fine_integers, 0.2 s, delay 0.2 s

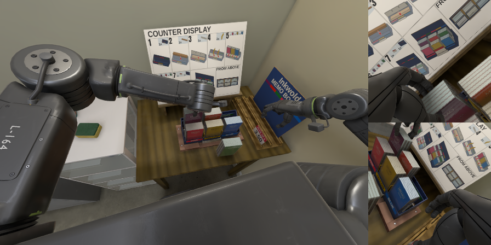R 301 -421 178, 0 0 -100, 94 34 0, 48, tips 13 9 104, 20 70 106, 5 69 105, -8 34 55, -18 33 50. L 438 -146 165, 1 0 -100, -100 8 -1, 33, tips 13 -15 105, 20 -60 106, 5 -61 106, -9 -36 47, -18 -35 42. Base. Head -15 57. Camera 120 -21 592, 53 -14 -84, -26 -97 0
30133,-42079,17814,-18020,-25709,21,4801,1270,889,10431,1986,6960,10557,514,6940,10539,-792,3429,5512,-1753,3308,5030,43843,-14557,16478,-21295,22966,-104,3314,1257,-1480,10451,2048,-6047,10557,535,-6061,10553,-859,-3594,4660,-1834,-3534,4246,0,0,0,-2635,9926

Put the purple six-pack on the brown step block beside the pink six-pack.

30138,-42077,17812,-18021,-25708,17,4770,1280,878,10431,1983,6975,10557,511,6971,10541,-792,3428,5512,-1785,3310,4980,43786,-14592,13906,-21294,22963,-106,1851,1387,-3080,10146,1891,-5317,10333,467,-5218,10316,-869,-3614,4633,-1801,-3534,4245,1,12,6,-2616,9925
